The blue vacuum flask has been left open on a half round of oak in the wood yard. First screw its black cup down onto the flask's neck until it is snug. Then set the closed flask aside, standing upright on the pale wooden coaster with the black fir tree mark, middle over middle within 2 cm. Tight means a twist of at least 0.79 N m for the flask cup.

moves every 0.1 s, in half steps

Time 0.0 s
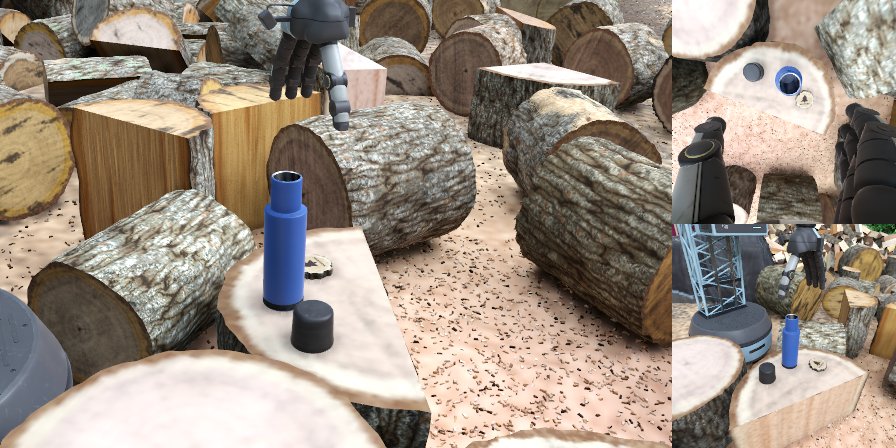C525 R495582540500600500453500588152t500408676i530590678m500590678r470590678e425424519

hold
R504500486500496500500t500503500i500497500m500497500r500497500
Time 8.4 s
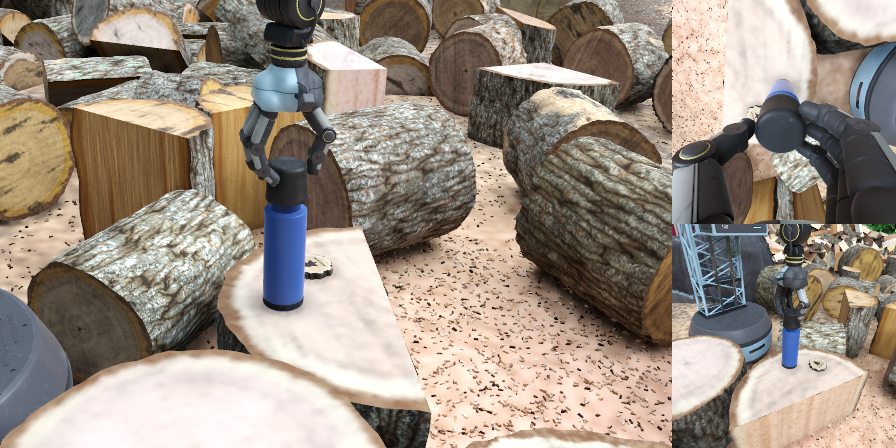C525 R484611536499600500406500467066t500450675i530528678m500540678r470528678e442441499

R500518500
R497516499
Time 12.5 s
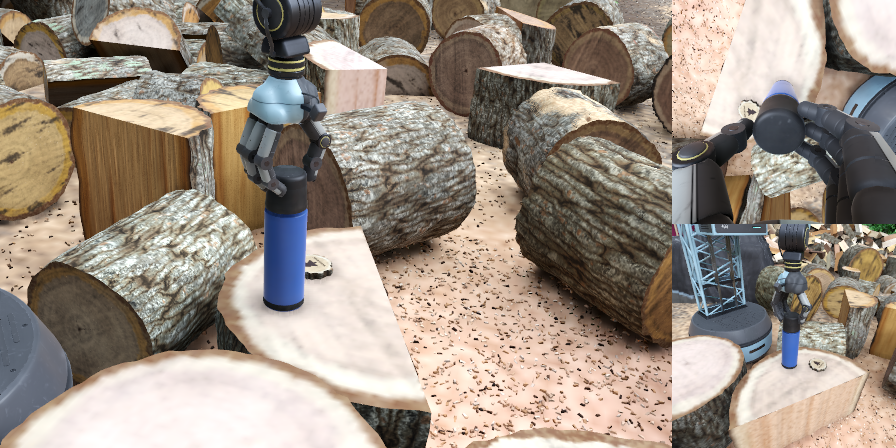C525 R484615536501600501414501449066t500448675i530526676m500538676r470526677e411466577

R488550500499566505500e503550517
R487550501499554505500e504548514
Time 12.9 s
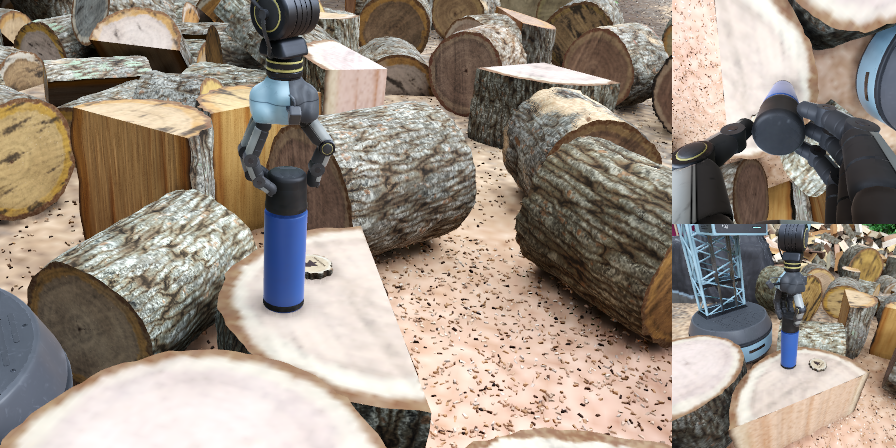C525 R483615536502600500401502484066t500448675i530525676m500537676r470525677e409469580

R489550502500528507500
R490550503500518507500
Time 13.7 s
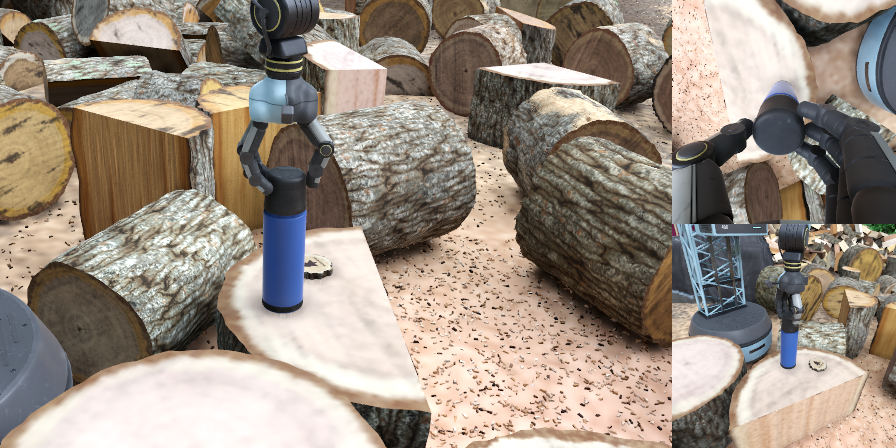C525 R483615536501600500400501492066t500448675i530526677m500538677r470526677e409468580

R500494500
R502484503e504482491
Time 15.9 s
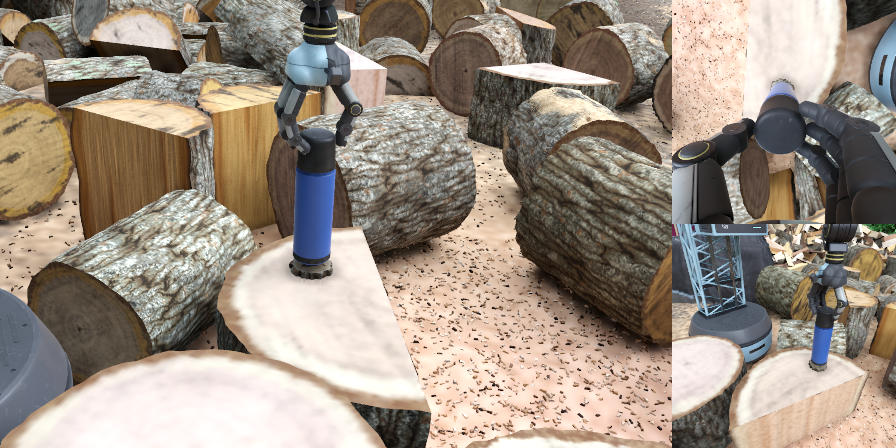C525 R496607568500600500404500472066t500450675i530527678m500539678r470527678e408464579

R499512498
R500514500
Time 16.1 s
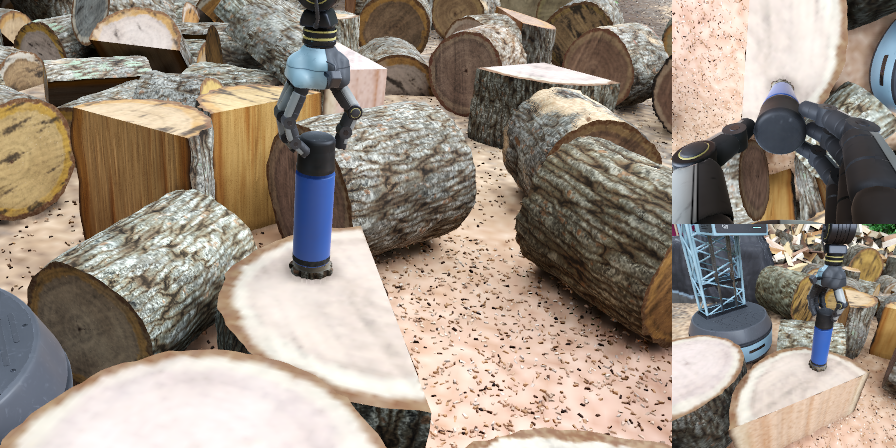C525 R496609568500600500404500472066t500450675i530527678m500539678r470527678e408464579

R500514500
R500512500
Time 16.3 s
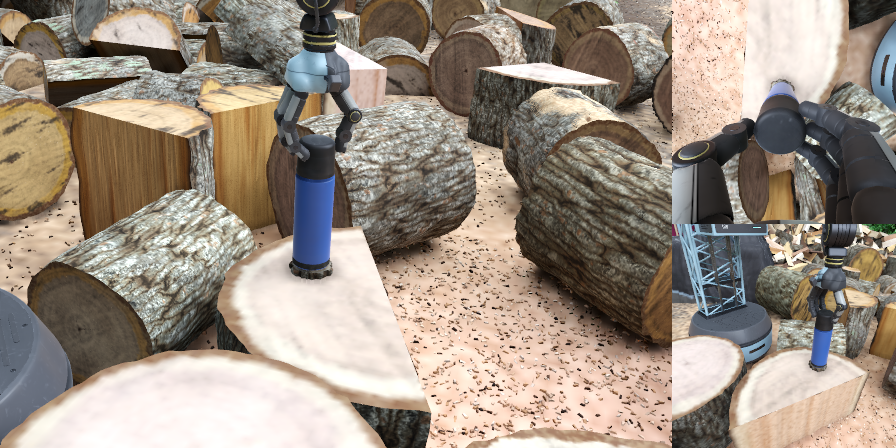C525 R496611568500600500404500472066t500450675i530527678m500539678r470527678e409466579

R499508498
hold
hold
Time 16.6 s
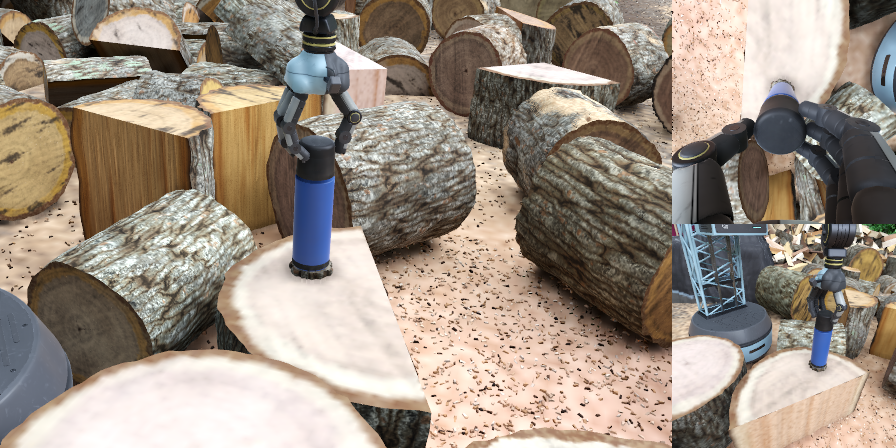C525 R496611568500600500404500472068t500448675i530528678m500540678r470527678e409466579

hold
Rt500515498i500493498m500490498r500493498
R500502500t500500501i500499500m500499500r500499500
R500500500t500499500i500501500m500501500r500501500
R500498500
R501494497t500500499i500501500m500501500r500501500
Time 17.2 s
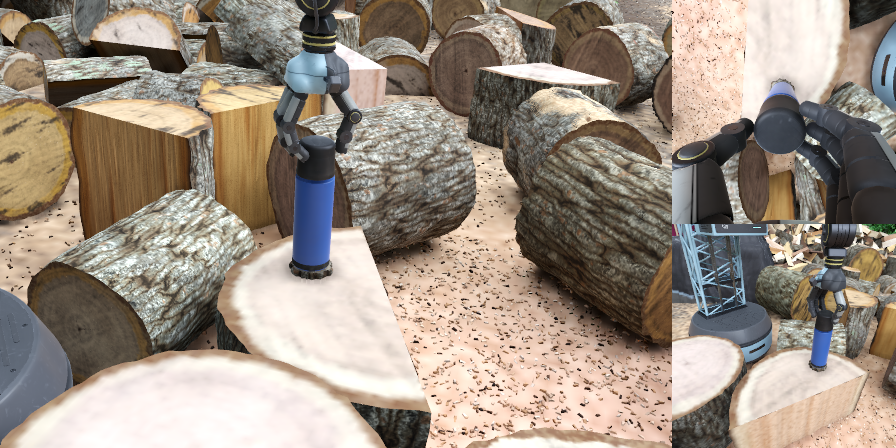C525 R496611568500600500404500472071t500447675i530529678m500541678r470528678e409466579

R501484497i500501500m500501500r500501500
R499466498t500496500i500505500m500505500r500505500
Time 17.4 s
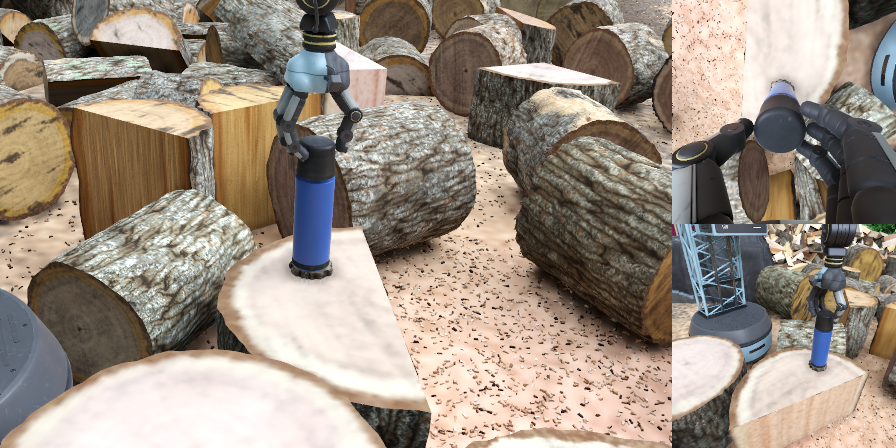C525 R496610568500600500404500472072t500446675i530529678m500541678r470529678e409465579

R497446499t500492501i500514500m500508500r500514500e488458491
R491426496t500489501i500519500m500511500r500520500e481438483
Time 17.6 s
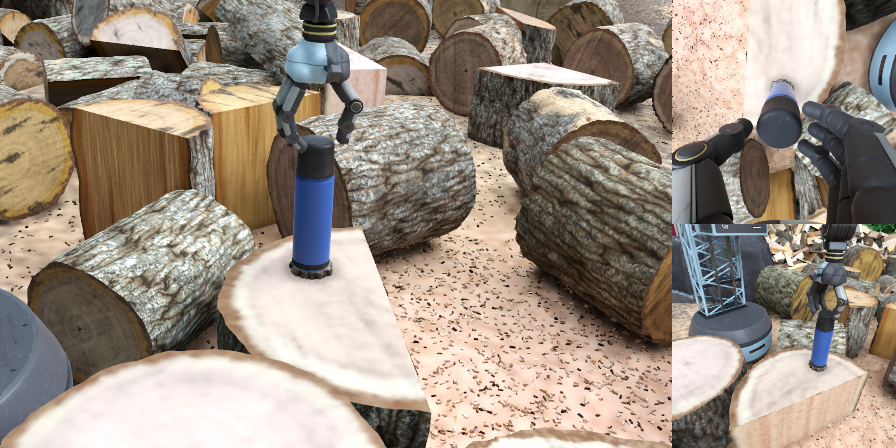C525 R496604567500600500404500472078t500444675i530535678m500545678r470535678e407461578

R484414493t500489500i500521500m500511500r500522500e478420474
R472410488t500490500i500519500m500512500r500519500e474410467
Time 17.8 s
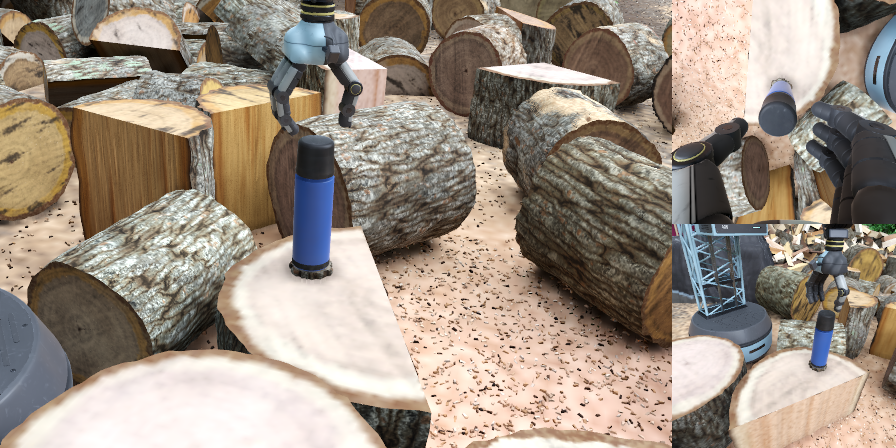C525 R494595567500600500404500472092t500437676i530548678m500552678r470548678e405452575

R465414483t500489500i500516500m500511500r500515500e472410463
R460430479t500488500i500513500m500511500r500513500e472418463
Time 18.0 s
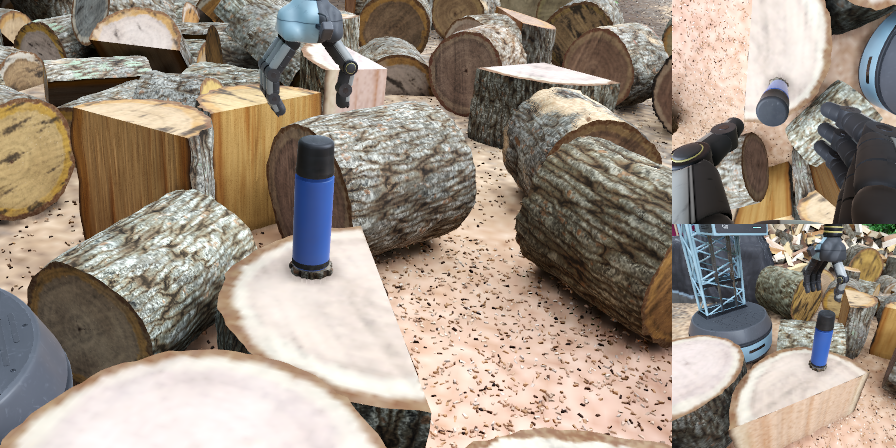C525 R491586565500600500404501472105t500431676i530559678m500559678r470559678e402442571

R458450478i500512500m500511500r500512500e476430463
R464472482t500490500i500510500m500510500r500510500e484452472
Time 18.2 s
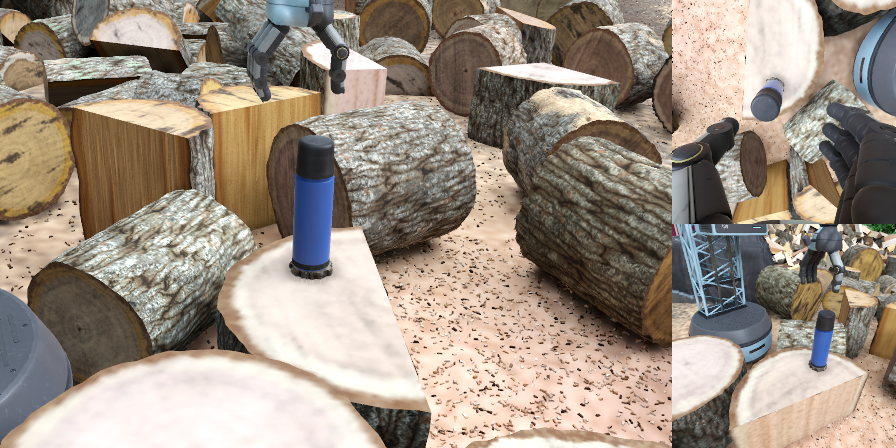C525 R486581563501600500404501472118t500424676i530566678m500566678r470567679e399434567

R474484487t500492500m500507500e488474486
R485494495t500496500e494490497
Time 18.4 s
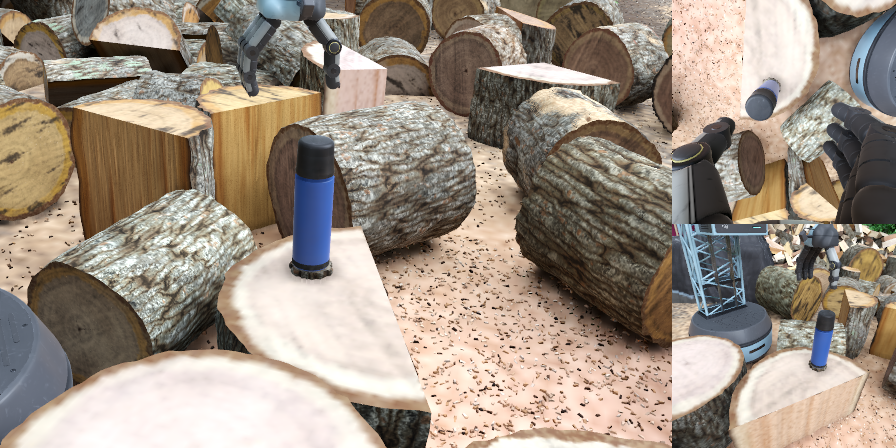C525 R483579561500600500404501472129t500419676i530572678m500572678r470572679e398431565

Re497498499
Rt500503500
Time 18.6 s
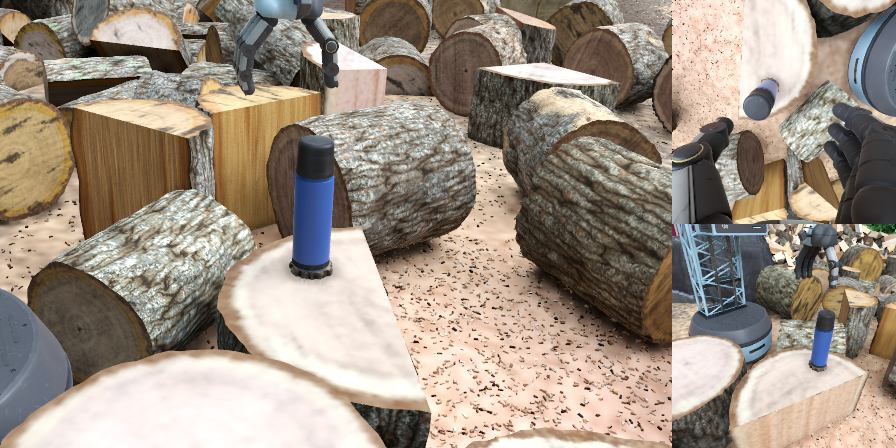C525 R482578561500600500404500472131t500418676i530572678m500573678r470572679e397430565

Rt500503500
Rt500503500
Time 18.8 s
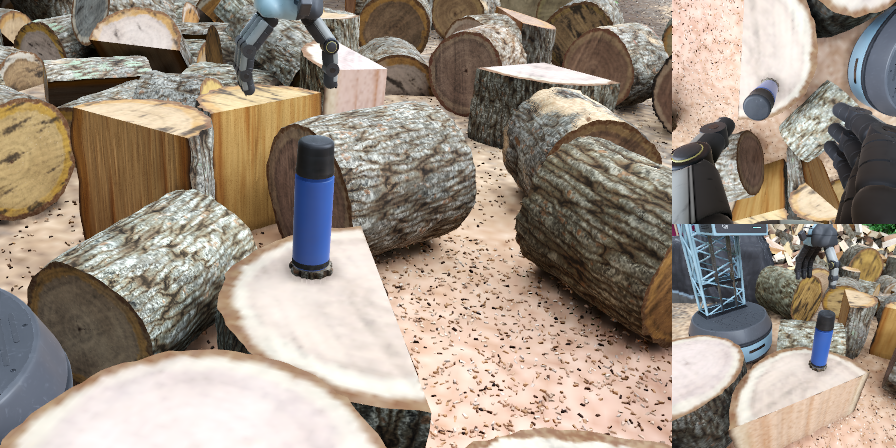C525 R482578561500600500404500472129t500420676i530572678m500573678r470572679e397431565

Rt500503500
Rt500503500
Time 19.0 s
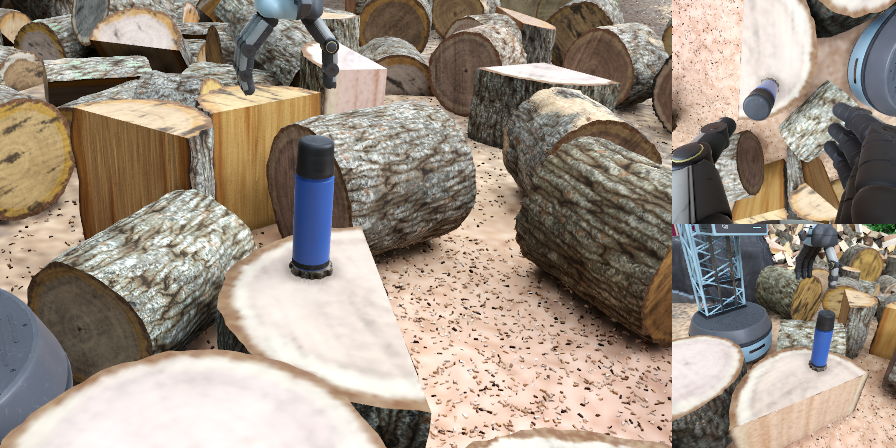C525 R482578561500600500404500472127t500422676i530572678m500573678r470572679e397431565

hold
hold
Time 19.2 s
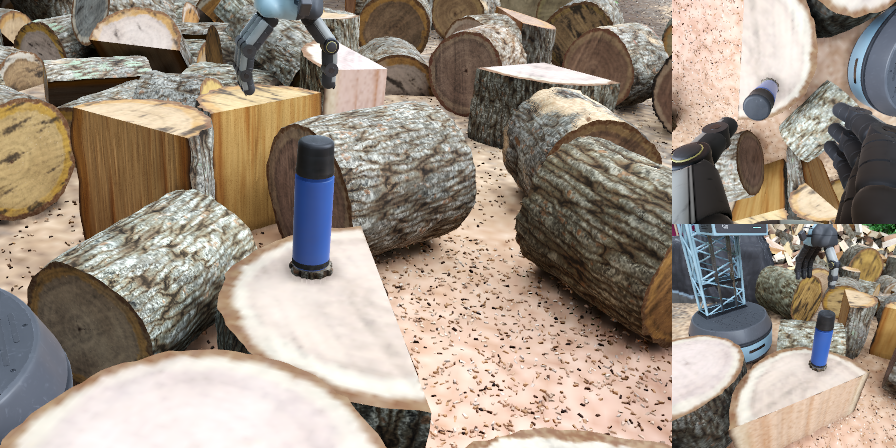C525 R482578561500600500404500472125t500424676i530572678m500573678r470572679e397431565

Rt500501500
hold
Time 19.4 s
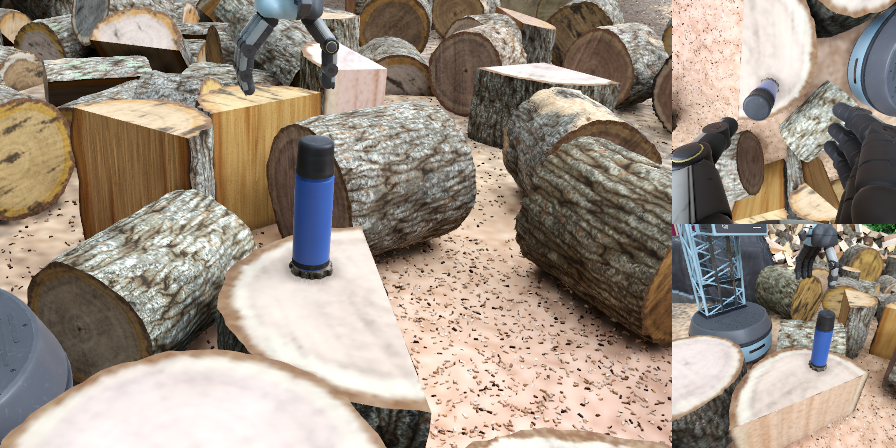C525 R482579561500600500404500472125t500424676i530572678m500573678r470572679e397431565

done
